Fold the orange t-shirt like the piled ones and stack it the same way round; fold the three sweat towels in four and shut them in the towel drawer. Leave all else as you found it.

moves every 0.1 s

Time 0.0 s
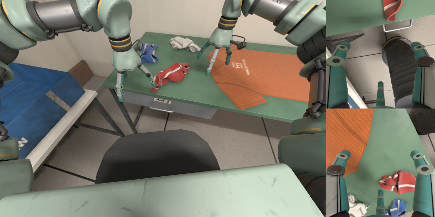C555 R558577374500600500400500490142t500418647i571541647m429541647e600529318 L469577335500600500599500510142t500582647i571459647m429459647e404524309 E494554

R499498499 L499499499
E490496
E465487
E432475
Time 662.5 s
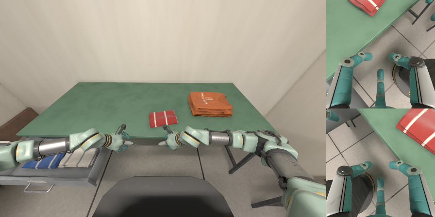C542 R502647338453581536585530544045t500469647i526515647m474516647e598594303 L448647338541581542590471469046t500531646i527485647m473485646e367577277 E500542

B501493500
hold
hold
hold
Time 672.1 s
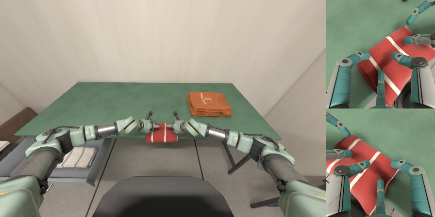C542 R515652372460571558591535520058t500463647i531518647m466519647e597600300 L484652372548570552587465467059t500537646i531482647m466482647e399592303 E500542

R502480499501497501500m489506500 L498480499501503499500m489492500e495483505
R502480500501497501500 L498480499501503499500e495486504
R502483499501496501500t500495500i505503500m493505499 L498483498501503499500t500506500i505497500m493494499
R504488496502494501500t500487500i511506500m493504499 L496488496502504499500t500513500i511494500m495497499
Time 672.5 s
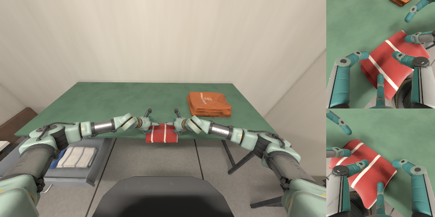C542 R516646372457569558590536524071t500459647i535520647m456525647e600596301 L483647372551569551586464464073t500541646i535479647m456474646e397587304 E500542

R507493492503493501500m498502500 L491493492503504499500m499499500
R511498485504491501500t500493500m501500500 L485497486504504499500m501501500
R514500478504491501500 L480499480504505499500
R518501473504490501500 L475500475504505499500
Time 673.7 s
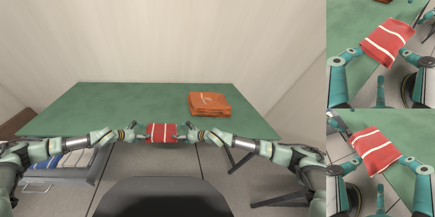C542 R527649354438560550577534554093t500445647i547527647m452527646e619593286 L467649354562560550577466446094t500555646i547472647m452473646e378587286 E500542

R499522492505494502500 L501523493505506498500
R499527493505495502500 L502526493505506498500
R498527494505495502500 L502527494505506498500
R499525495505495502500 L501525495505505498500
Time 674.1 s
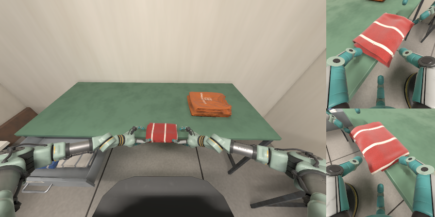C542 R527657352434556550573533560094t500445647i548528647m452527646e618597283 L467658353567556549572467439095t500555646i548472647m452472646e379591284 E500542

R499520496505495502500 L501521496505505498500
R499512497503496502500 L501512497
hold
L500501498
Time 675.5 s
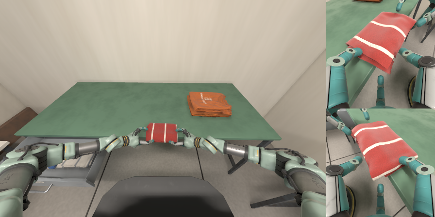C542 R521662354430553549569532564094t500445647i548528647m452527646e613601286 L473662356569553549569469435095t500555646i548472647m452472646e385596288 E500542

R484499501 L520499501
R484498500 L521498500
R485498500 L520498500
R487498500 L517498500
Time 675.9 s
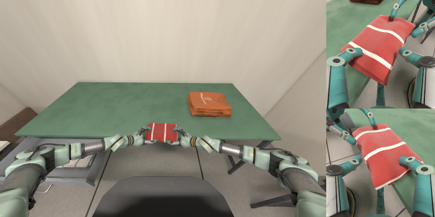C542 R516662354430553549569532564094t500445647i548528647m452527646e609604287 L479662357569553549570469435095t500555646i548472647m452472646e388600289 E500542

R490498500e492508500 L513498499
Rt500509500i493496500m508496500 L509498500t500491500i493504500m508504500
R497497499t500504500i496497500m505497500 L505497499499500499500t500495500i496503500m505503500
R499497499499501500500t500515498i481489497m520489497 L502497499t500484498i481511497m520511497
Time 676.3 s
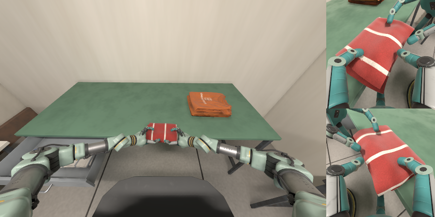C542 R513662355431553549570532564084t500450647i544525647m457525646e608606287 L483662357569553548569468435084t500549647i544475647m457475646e391601290 E500542

R500496499498501500500t500504500i496498500m504497500 L500496499498499499500t500495500i496503500m504503500
R501495499498502501500t500501500i498499500m501499500 L499495499t500496500i495503500m505503500
R501495499t500499501m496502501 L499494499498498500500t500502501i503498501m496498501
R502495498498501501500 L498494499498498500500
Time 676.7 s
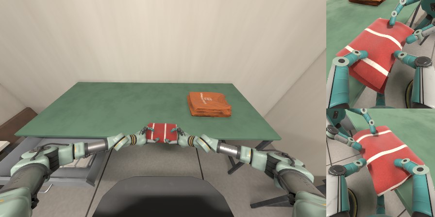C542 R513661355431554549570534562071t500455647i537522646m463521646e608606287 L483661357569554548570466437069t500543646i536479646m464479646e390601290 E500542

R502495499498501500500t500501500 L498495498498499500500
R502495499498501500500t500508500i493496501m507496501 L498496499498499500500t500492500i492504500m508504500
R501496499498501500500t500512500i490494501m510494501 L499496499498499500500t500488500i490506500m510506500
R501496498498501500500t500508500i493496500m507496500 L499497499498499500500t500492500i494504500m506504500
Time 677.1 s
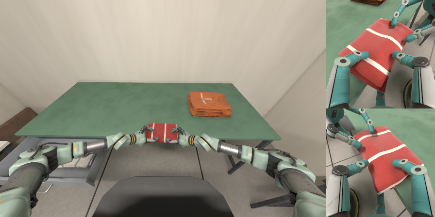C542 R514660355431555548571535561059t500463647i532519647m467519647e608605287 L482660357569555548571465439058t500537647i532481647m468482646e390600290 E500542

R501496498498501500500t500510497i488493496m512493496 L498497498498499500500t500491498i489507497m511506497
R502497498498501500500t500503500i497498500m503498500 L498497498498499500500t500497500i497502500m502501500
R502497499498501500500t500509497i489493496m511494496 L498497498498499500500t500492498i490505497m509505498
R502497499498501500500t500499501i502501501m498501501 L498497498498499500500t500482494i479512491m520511492
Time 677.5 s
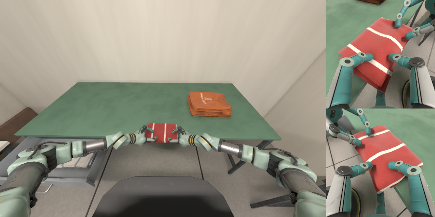C542 R515659355432556548572537559039t500471645i524513645m476514645e609604287 L482660357568556547571463440041t500529646i524486645m475486645e389599290 E500542

R502497499498501500500m497502501 L498497499498499500500t500502501i503498501m498499501
R502497498498501500500 L498497499498499500500
R502497498498501500500 L499497498498499500500i514492505m486492505
R502497498498501499500t500508501i493496501m507496501 L499497498498499500500t500497501i499500502m501500502
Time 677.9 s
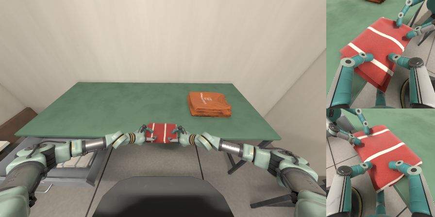C542 R515659354432557547572538557045t500469646i526515646m473515646e609603288 L481659357568557547572462442043t500530646i525485646m474485646e389598291 E500542

R502497498498501499500t500503499i497498499m504498499 L499497498498499501500t500492500i493504500m508505500
R502498498498501499500t500514495i482490493m518490493 L498497498498499501500t500493498i491505497m509505497
R502498498498501499500t500505500i496498500m504498500 L498497498498499501500t500480491i476514487m524514487
R501498498498501499500t500501502 L498497498498499501500t500498500i498501500m502501500
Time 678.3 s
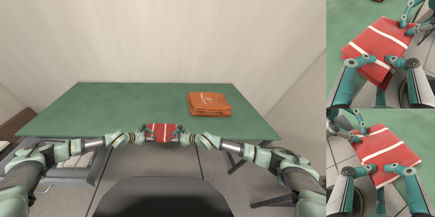C542 R516659354434559546573539556019t500481644i515508644m485508644e610602288 L480659356567559546573461444018t500518644i514492643m486492643e388597291 E500542

R501497498498501499500t500499502i503502503m498502503 L499497499498499501500t500491497i489507495m512507495
R501497499498501499500t500511495i486492493m514492493 L499498499498499501500t500481490i477512484m524513484
R502497499498501499500t500522488i473485482m527484482 L499498499498499501500t500478488i474514481m526515481
R502497499498501498500t500529482i465480470m535480470 L499498498498499502500t500477485i471515477m529516476
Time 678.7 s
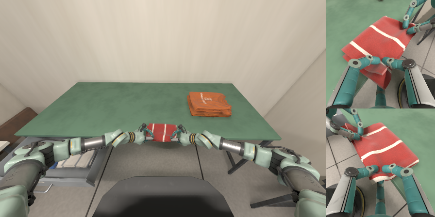C542 R516658354435560546574539554007t500487643i510504642m489505643e610602288 L480658356565560546574461446008t500513643i510496642m490495642e388596292 E500542

R502497499498501498500i470484474m531484474 L498497498498500502500t500476485i471515476m530516475
R503497499498500497500 L498497499498500503500t500476484i471514475
R503497499498500497500 L497497499498500503500i470514475m530517474
hold
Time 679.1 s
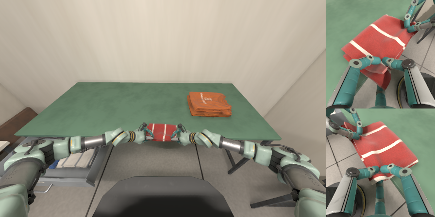C542 R517658354436563544575539553005t500488642i509503642m490503642e610600290 L480658356564563544575461447007t500512643i510497642m490495642e388594293 E500542

hold
Lt500475484
Ri470486475
hold
Rt500523485m531485474 Lt500475483i470515474m531517473
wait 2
R502499500i470485474
hold
Rm531485473
R502499499 L498499500
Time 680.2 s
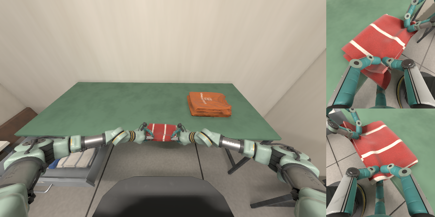C542 R517657354437564544576539553005t500488643i509502642m490503643e610600290 L480658356563564544575461447007t500512643i510497642m490495643e388594293 E500542

hold
L499499499500500501500
hold
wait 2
R501494500499501499500 L499493500499499501500
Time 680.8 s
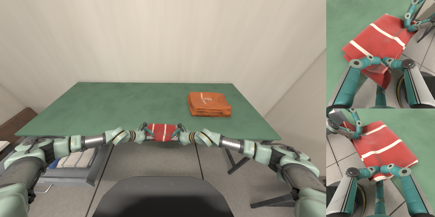C542 R517657354437564544576539553005t500488643i509502642m490503643e610600290 L480658356563564543576462447007t500512643i510497642m490495643e388593294 E500542

R501488502499501498500 L499487502499499502500
R500482505498502497500 L499482504499498503500
R500479506 L499479505499498503500
R500478509498502497500 L500479508498498503500
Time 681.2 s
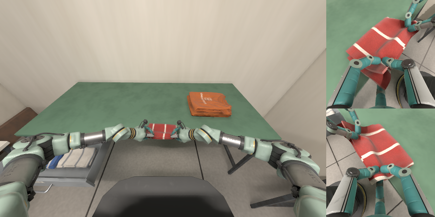C542 R516653356439566544578538550005t500488643i509502642m490503643e610597292 L480653358561566544578463449007t500512643i510497642m490495643e388591295 E500542

R501479512498502497500 L500478511498498503500
R501479516498503496500 L500479514498497503500
R501479519498503496500 L500479518498497503500
R500480521498503497500 L499480520498497503500
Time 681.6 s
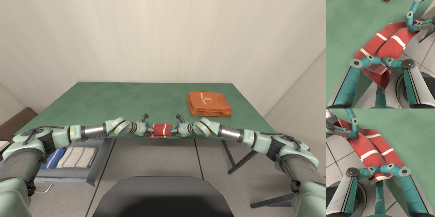C542 R516646361443569544580536547005t500489643i509502642m490503643e608593297 L480647363557569544580464452006t500512643i510497642m490495643e390586299 E500542

R500481521498503497500 L499481520498497504500
R501483518497503497500 L499484518497497504500
R501486515497504497500 L500486514498497504500
R501490509 L499490509
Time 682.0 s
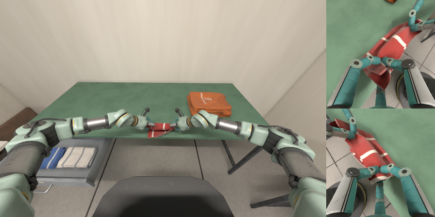C542 R516642367447572543583535543005t500489643i509502642m490503643e605588301 L480642368553573543583466456006t500512643i510497642m490495643e392581303 E500542

L499494504
R501497501500501499500 L499496501500499501500
hold
hold
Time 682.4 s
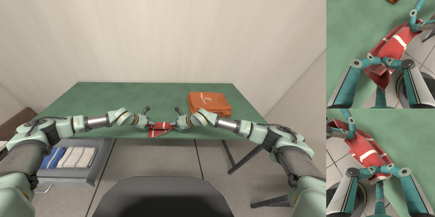C542 R516641368447573544584535542005t500489643i509502642m490503643e605587302 L480641369552573544583466457006t500512643i510497642m490495643e393580304 E500542

hold
R502504495501499500500 L499504495501501499500
R502509491502498501500 L498510491501502498500
R502515485502497502500 L498516486502502497500
R502519483503497503500 L498518484503503497500
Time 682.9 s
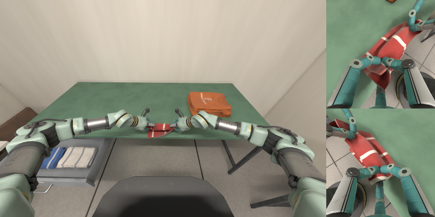C542 R516644366446572544582535544005t500489643i509502642m490503643e606589301 L480644367554572543582465455006t500512643i510497642m490495643e392582303 E500542

R502520482503497503500 L498520483503503497500
R501520482503497504500 L498519484503503497500
R501519484503498503500 L498518485503502497500
R502517486503498503500 L498517487503502497500
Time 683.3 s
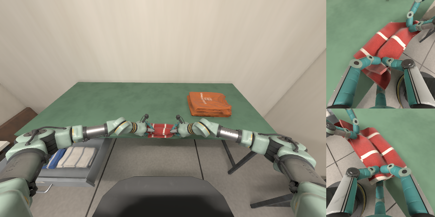C542 R516650361442568544579537548005t500489643i509502642m490503643e607595296 L480650363558568544579464451006t500512643i510497642m490495643e390588299 E500542

R502516487503498503500 L498517488502502497500
R502514488503498503500 L498515489502502497500
R502513488502498503500 L498513490503502497500
R502510489502498503500 L498510490503502497500
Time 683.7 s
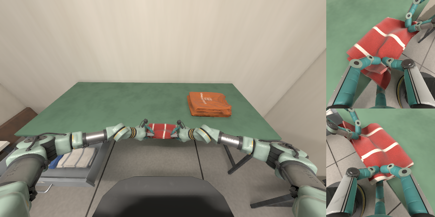C542 R517655357438565544577538551005t500489643i509502642m490503643e609599292 L480656359562565544577462449006t500512643i510497642m490495643e389592295 E500542

R501508489502499503500 L498507489503502497500
R501505489502499503500 L498505488502501497500
R501504488502500502500 L498504487
R502502487502500502500 L499503487502500498500
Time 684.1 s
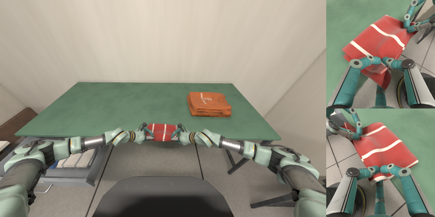C542 R516658354436562545575539553005t500489643i509502642m490503643e610601289 L480658356564562544575461447006t500512643i510497642m490495643e388595292 E500542

R502502487502500502500 L499501487502500498500
R501501488502500502500 L499501487
R501501490502500502500 L498501489501500498500
R501501492 L498501491502500498500
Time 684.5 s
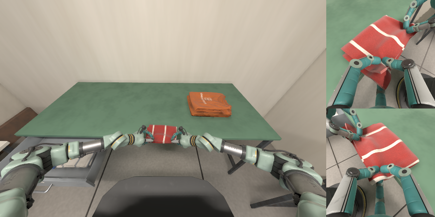C542 R517659351434560546574540554005t500489643i509502642m490503643e611604285 L480659352566560545574460446006t500512643i510497642m490495643e387598288 E500542

R501500494
hold
hold
hold
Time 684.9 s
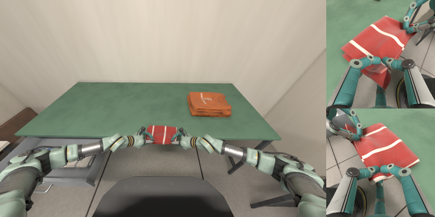C542 R517659349434559546574540554005t500489643i509502642m490503643e612605284 L480659351567559546573460445006t500512643i510497642m490495643e386600286 E500542

hold
R501499497501500501500 L499499496
R501499495 L499499494
R501499494 L499499493501500499500
R501499494501500501500 L499499494t500476484i471514475m530517474
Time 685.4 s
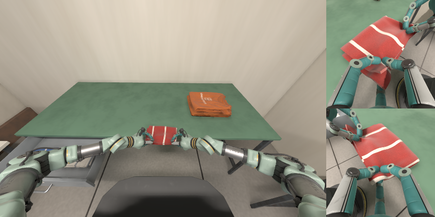C542 R517659348433558547574541554005t500489643i509502642m490503642e612606283 L480659350567558546573459445006t500512643i510497642m490495643e386600285 E500542

Lt500486491i481508486m520511485
L499499498501500500500t500508500i504495500m497497499
L500498499t500524503i521485504m480487503
L501497499501501500500t500526503i524483504m477485503
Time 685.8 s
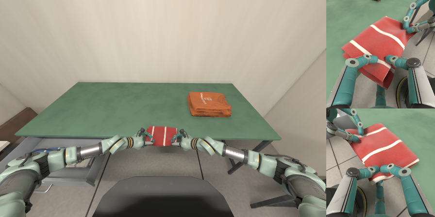C542 R517659348433558547573541554005t500489643i509502642m490503642e612606282 L479659350567558547573460445034t500528645i520489645m479488645e385601284 E500542

L502496499502501500500t500520503i522485504m479487503
L503495499t500506501i509494501m491495501
L503495499i502499500m498499500
L503495499501501500500t500498500i499501500m501501500
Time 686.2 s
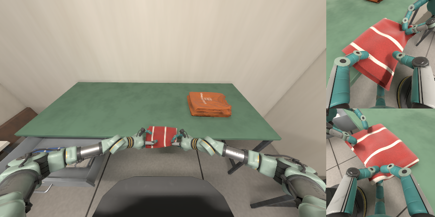C542 R517659348433558547573541554005t500489643i509502642m490503642e612606282 L480658350567557547573461444063t500539647i534480647m466480646e385601284 E500542

L503496500i499501500
L503496500502501500500m501501500
L503496500
L503496499
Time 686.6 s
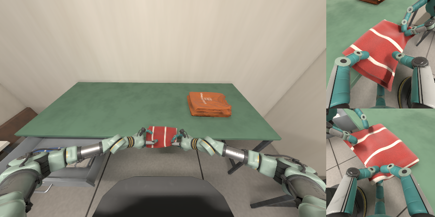C542 R517659348433558547573541554005t500489643i509502642m490503642e612606282 L481657350568556547572462442061t500538647i533481647m467481646e386601285 E500542

L502496499501501500500
L501497499501501501500t500504500i503498500m497498500
L498498498502502501500t500512500i510494500m490494500
L494499497503502501500t500514500i512493500m488493500
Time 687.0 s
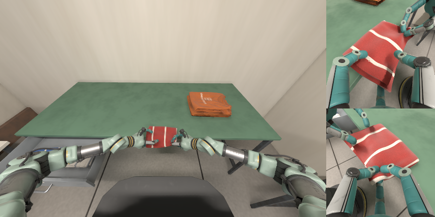C542 R517659348433558547573541554005t500489643i509502642m490503642e612606282 L481657350568556547572463441075t500546647i539478647m461478647e386601285 E500542

L489499496504502501500
L484499495504502501500
L480499494504502501500
L478499494504502501500
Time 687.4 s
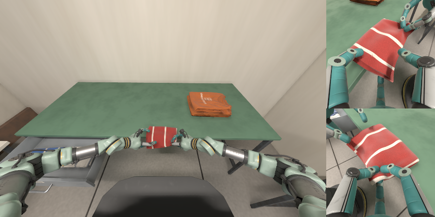C542 R517659348433558547573541554005t500489643i509502642m490503642e612606282 L476657349568555548571466438089t500553647i545474647m454474646e383599283 E500542

L477500494504502501500
L479500494503503501500
L482501495503503501500
L487501497504503501500t500504500i504498500m496498500
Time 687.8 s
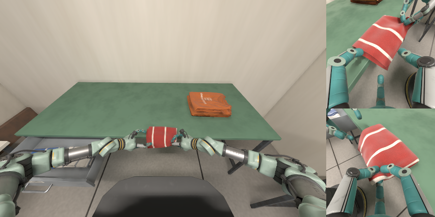C542 R517659348433558547573541554005t500489643i509502642m490503642e612606282 L469657347569554548569470434090t500553647i546474647m454474646e378595280 E500542

L493503500504502501500t500509500i508495500m492495500
L498505502504502501500i507496500m493496500
L500509506505502501500
L501511508505503501500
